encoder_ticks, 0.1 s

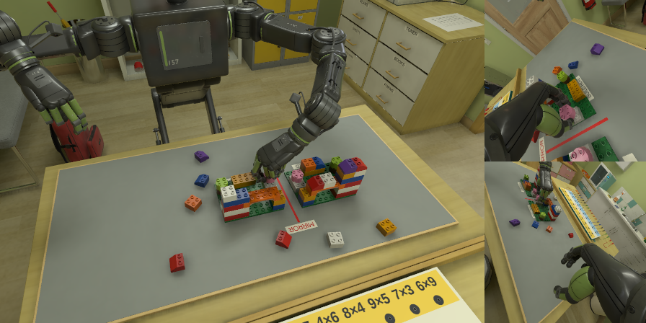R joints 83 86 -53 117 105 -81 0, 378 -330 212, -2 0 -100, 81 58 -1, 48, tips 15 15 124, 24 78 126, 7 78 125, -10 40 66, -22 39 59. L joints 93 33 -96 68 127 -67 -65, 556 120 67, 1 0 -100, 3 100 0, 24, tips 15 -28 124, 24 -67 125, 6 -68 125, -10 -43 56, -22 -41 51. Torso joints 307. Base. Camera 1051 -123 673, -66 22 -71, 31 95 1
2996,3024,1447,3384,3247,1130,2044,48,15,15,124,24,78,126,7,78,125,-10,40,66,-22,39,59,3109,2421,951,2818,3489,1280,1313,24,15,-28,124,24,-67,125,6,-68,125,-10,-43,56,-22,-41,51,307,0,0,2048

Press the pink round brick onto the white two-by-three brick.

2996,3024,1446,3383,3247,1130,2043,48,15,15,124,24,78,126,7,79,125,-10,40,65,-21,40,59,3101,2414,956,2795,3503,1260,1312,9,18,-53,116,22,-53,121,6,-56,121,-10,-43,56,-21,-41,51,307,0,0,2048
